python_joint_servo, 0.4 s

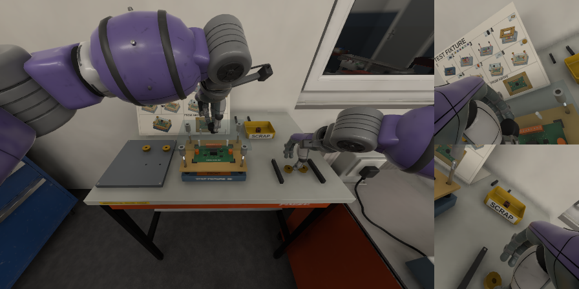R joints 135 67 -111 119 56 -59 63, 535 -252 52, 0 0 -100, 100 1 0, 37, tips 15 20 124, 24 73 125, 6 73 125, -10 40 66. L joints 133 19 -86 98 63 -102 95, 562 10 176, 0 0 -100, -94 -35 0, 22, tips 15 -28 124, 23 -64 125, 6 -66 125, -10 -43 56. Torso joints 318. Base. Head 0 40. Camera 200 0 407, 76 0 -65, 0 -100 0
right.servo_j([2.361, 1.166, -1.934, 2.073, 0.977, -1.023, 1.104])
right.gripper.move(0.037)
right.move_thumb(0.015, 0.020, 0.124)
right.move_index(0.024, 0.073, 0.125)
right.move_middle(0.006, 0.073, 0.125)
right.move_ring(-0.010, 0.040, 0.066)
left.servo_j([2.325, 0.324, -1.493, 1.718, 1.103, -1.775, 1.663])
left.gripper.move(0.022)
left.move_thumb(0.015, -0.028, 0.124)
left.move_index(0.023, -0.064, 0.125)
left.move_middle(0.006, -0.066, 0.125)
left.move_ring(-0.010, -0.043, 0.056)
torso.move(0.318)
base.move(0.000, 0.000, 0.000)
head.move(0.001, 0.704)

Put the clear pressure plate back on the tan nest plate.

right.servo_j([2.362, 1.167, -1.933, 2.074, 0.978, -1.024, 1.104])
right.gripper.move(0.038)
right.move_thumb(0.015, 0.020, 0.125)
right.move_middle(0.006, 0.073, 0.126)
right.move_ring(-0.010, 0.041, 0.065)
left.servo_j([2.317, 0.325, -1.489, 1.714, 1.103, -1.771, 1.650])
left.gripper.move(0.007)
left.move_thumb(0.018, -0.058, 0.112)
left.move_index(0.021, -0.047, 0.119)
left.move_middle(0.005, -0.052, 0.119)
base.move(0.000, 0.000, -0.001)
